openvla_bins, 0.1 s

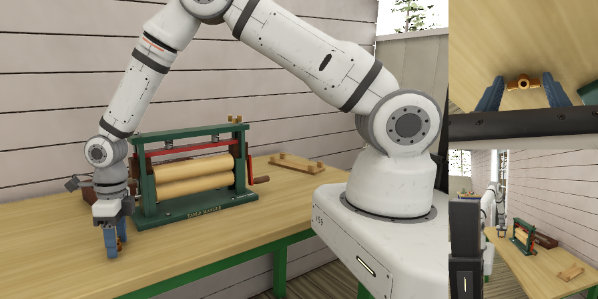R -245 217 707, 2 97 24, 0 -24 97, 56. Base. Camera 390, -2 -97 -24

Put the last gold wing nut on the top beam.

128 128 128 128 128 128 79 128 128 128
